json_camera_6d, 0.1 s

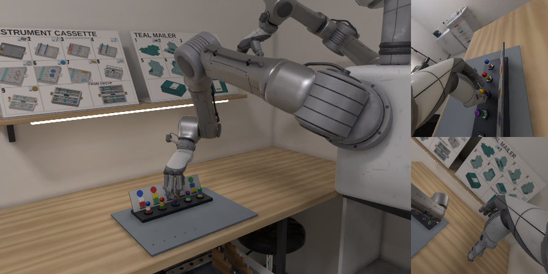R 151 -229 1162, 3 97 23, -73 -14 67, 104, tips 9 -10 133, 25 112 135, 7 113 135, -11 113 131. L -102 188 1118, 2 97 23, 37 -22 90, 20, tips 16 -33 135, 25 -68 135, 7 -69 136, -11 -44 71. Base. Camera 497, -2 -97 -23
{"right": {"position": [0.151, -0.229, 1.162], "rotation": [-0.686, 0.182, -0.705, -0.728, -0.137, 0.672], "gripper": 0.104, "thumb": [0.009, -0.010, 0.133], "index": [0.025, 0.112, 0.135], "middle": [0.007, 0.113, 0.135], "ring": [-0.011, 0.113, 0.131]}, "left": {"position": [-0.102, 0.188, 1.118], "rotation": [-0.929, -0.064, 0.366, 0.371, -0.218, 0.903], "gripper": 0.020, "thumb": [0.016, -0.033, 0.135], "index": [0.025, -0.068, 0.135], "middle": [0.007, -0.069, 0.136], "ring": [-0.011, -0.044, 0.071]}, "base": [0.000, 0.000, 0.000]}

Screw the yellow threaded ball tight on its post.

{"right": {"position": [0.152, -0.229, 1.162], "rotation": [-0.686, 0.180, -0.705, -0.728, -0.137, 0.672], "gripper": 0.104, "thumb": [0.009, -0.010, 0.133], "index": [0.025, 0.112, 0.135], "middle": [0.007, 0.113, 0.135], "ring": [-0.011, 0.113, 0.131]}, "left": {"position": [-0.101, 0.187, 1.119], "rotation": [-0.925, -0.065, 0.374, 0.379, -0.216, 0.900], "gripper": 0.012, "thumb": [0.017, -0.039, 0.135], "index": [0.025, -0.064, 0.135], "middle": [0.007, -0.064, 0.136], "ring": [-0.011, -0.043, 0.071]}, "base": [0.000, 0.000, 0.000]}
